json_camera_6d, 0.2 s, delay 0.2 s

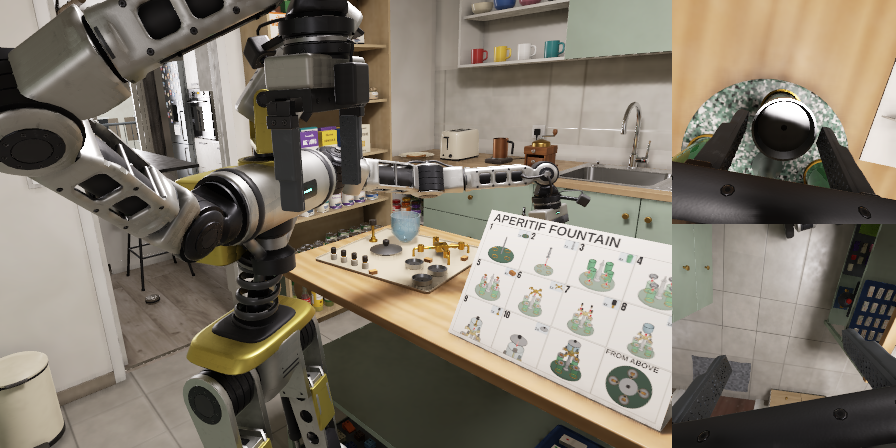R -11 -40 457, 5 96 29, 47 -28 84, 110. L 562 76 1174, 18 98 12, -77 21 -60, 69. Base. Camera 555, -5 -96 -29
{"right": {"position": [-0.011, -0.040, 0.457], "rotation": [-0.883, -0.094, 0.459, 0.466, -0.276, 0.840], "gripper": 0.110}, "left": {"position": [0.562, 0.076, 1.174], "rotation": [0.608, -0.011, -0.794, -0.774, 0.214, -0.596], "gripper": 0.069}, "base": [0.000, 0.000, 0.000]}

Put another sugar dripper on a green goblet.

{"right": {"position": [-0.011, -0.040, 0.457], "rotation": [-0.883, -0.094, 0.459, 0.467, -0.276, 0.840], "gripper": 0.110}, "left": {"position": [0.554, 0.038, 1.162], "rotation": [0.601, -0.009, -0.799, -0.780, 0.212, -0.589], "gripper": 0.069}, "base": [0.000, 0.000, 0.000]}
